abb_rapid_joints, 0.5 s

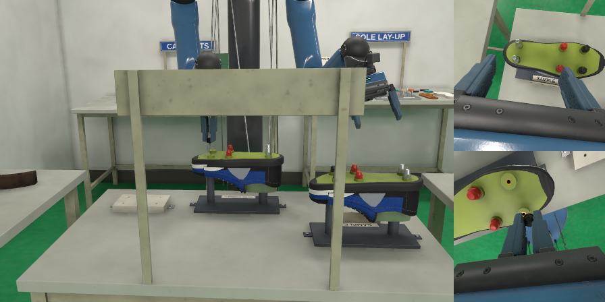R joints -21 16 98 -1 -114 -151, 493 -62 995, 0 -1 -100, -15 -99 1, 14. L joints 19 19 100 0 -79 160, 639 408 1085, 61 21 -77, 6 -97 -21, 94. Torso joints 800. Base. Camera 1803 151 1304, -96 -12 -26, -12 99 -2
T_ROB_R: MoveAbsJ [-20.6,15.8,97.7,-0.6,-113.7,-150.9], vmax, fine, tool0;
T_ROB_R: g_MoveTo 14.3;
T_ROB_L: MoveAbsJ [19.0,19.0,100.3,0.1,-79.3,160.5], vmax, fine, tool0;
T_ROB_L: g_MoveTo 94.0;
Set_torso [800.2];
Set_base [0.0,0.0,0.0];

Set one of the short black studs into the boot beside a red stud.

T_ROB_R: MoveAbsJ [-22.0,16.1,97.4,-0.3,-113.4,-168.0], vmax, fine, tool0;
T_ROB_R: g_MoveTo 8.9;
Set_base [-0.2,0.0,0.0];
